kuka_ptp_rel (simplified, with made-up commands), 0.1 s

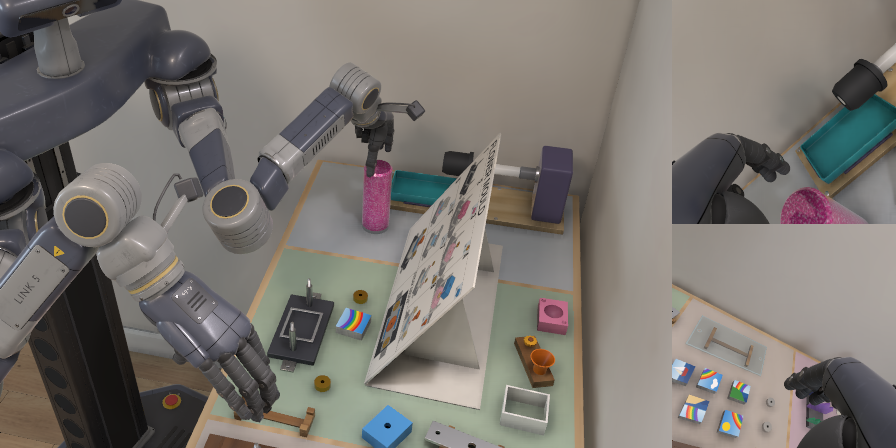R joints 52 94 -42 88 70 -106 27, 514 -295 347, 0 0 -100, 100 0 0, 96, tips 15 -12 123, 21 106 124, 4 106 125, -13 107 122, -28 104 102. L joints -35 80 71 110 -102 -78 24, 376 412 173, -1 0 -100, 15 -99 0, 80, tips 15 0 125, 23 -94 127, 6 -95 125, -10 -40 66, -21 -39 60. Torso joints 560. Base. Camera 874 -720 1001, -36 69 -63, 89 47 0

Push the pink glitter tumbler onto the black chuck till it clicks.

R: PTP_REL {A1 -0.01, A2 0.05, A3 0.01, A4 -0.04, A5 0.02, A6 -0.01, A7 0.00}
L: PTP_REL {A1 -0.39, A2 -1.04, A3 1.38, A4 0.18, A5 1.13, A6 0.82, A7 0.65}
L: GRIP(65.5)
L: SET_thumb({thumb_x 0.0, thumb_y -3.5, thumb_z 0.4})
L: SET_index({index_x -0.1, index_y 2.9, index_z -0.2})
L: SET_middle({middle_x 0.0, middle_y 5.0, middle_z 0.0})
